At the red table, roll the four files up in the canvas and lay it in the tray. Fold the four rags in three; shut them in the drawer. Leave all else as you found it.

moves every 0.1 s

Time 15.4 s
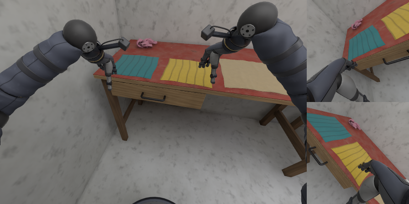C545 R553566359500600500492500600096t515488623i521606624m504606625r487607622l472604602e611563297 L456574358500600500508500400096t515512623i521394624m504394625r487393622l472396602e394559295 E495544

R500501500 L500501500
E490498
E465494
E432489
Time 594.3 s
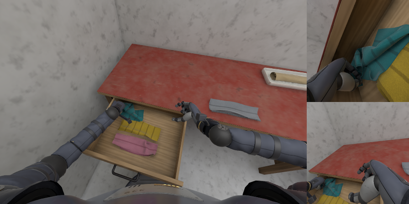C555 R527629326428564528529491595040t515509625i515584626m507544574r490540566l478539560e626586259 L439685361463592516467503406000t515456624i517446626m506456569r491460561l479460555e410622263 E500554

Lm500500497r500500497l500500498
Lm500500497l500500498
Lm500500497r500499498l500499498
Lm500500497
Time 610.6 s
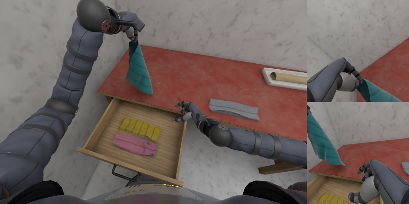C555 R527629326428564528529491595040t515509625i515584626m507544574r490540566l478539560e627586258 L480564374512591539474541413000t515457624i517447625m506455563r490457556l478458551e421589305 E500554

hold
hold
hold
hold
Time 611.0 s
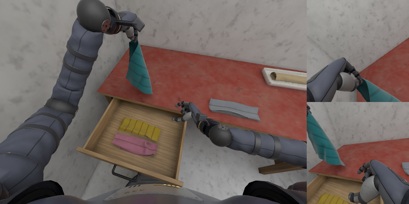C555 R527629326428564528529491595040t515509625i515584626m507544574r490540566l478539560e627586258 L480564374512591539474541413000t515457624i517447625m506455563r490457556l478458551e421589305 E500554

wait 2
R500501501500500501500t500504500i500496500 L502499499500499500500
R501501504501502502500 L504498498
R502501507503504504500t500504500i500496500 L506496497501498500500
R503500508504505506500i500498500l501500499 L509493496502497499500
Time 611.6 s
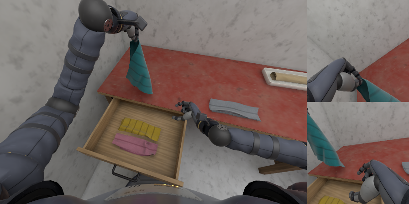C555 R527629327427561531532491594035t515512625i515580626m507544574r490540566l478539560e626587258 L482563373512591540475542412000t515457624i517447625m506455563r490457556l478458551e423589306 E500554

R504500510504506508500t500509499i500490499m500500498r500500498l501500498 L511490495502496499500
R504501512504507509500t500501500i500497500m499500500r500500501l501500500 L512490495502495500500
R503501513505507510500i500502500m500500501r500500501 L514490495502495500500
R504501513505507510500l500500501 L513490495502496500500e506485508
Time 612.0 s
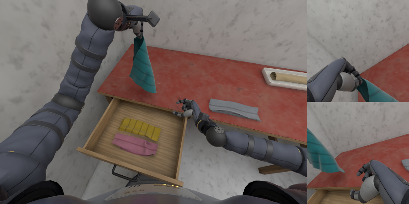C555 R528628333423548542542490590029t515516624i515576625m506544574r490540566l479539560e624592255 L487558371509590543482544412000t515457624i517447625m506455563r490457556l478458551e428586309 E500554

R504501513505508510500e489522487 L513489494502496500500e500481508
R503501514505508510500e485527484 L512489494502495500500e500479508
R503501513505508510500e483527484 L513489494502495500500e502479508
R504501513505508510500e481527484 L513489494502495500500e502478508
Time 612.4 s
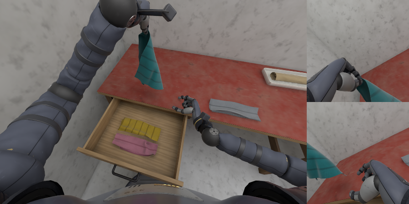C555 R530627339422533554554491584033t515514625i515579625m507544574r490540566l479539560e618602249 L493553369506588547487547413000t515457624i517447625m506455563r490457556l478458551e429577312 E500554

R504502514505508509500e478528483 L514490495502496499500e503477507
R503501514505508509500e475528483 L513490495502496499500e504477507
R502501513505508510500e471528483 L513489494502495500500e505476506
R502500513505508510500e466529482 L513489494502495500500e507475506
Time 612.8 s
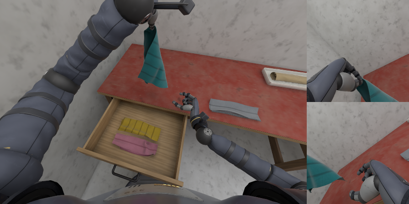C555 R532627346426517565565493576033t515514625i515579625m507544574r490540566l479539560e608614242 L499548366503587550494550414000t515457624i517447625m506455563r490457556l478458551e430567315 E500554

R503500514505508510500e455532477 L513489494502496500500e507475505
R503500514505507509500e443533473 L513490494502496500500e507476504
R502500512505507508500e438529474 L511491495502496499500e508479503
R502502509504506507500e440522479 L508493496501496499500e507483502
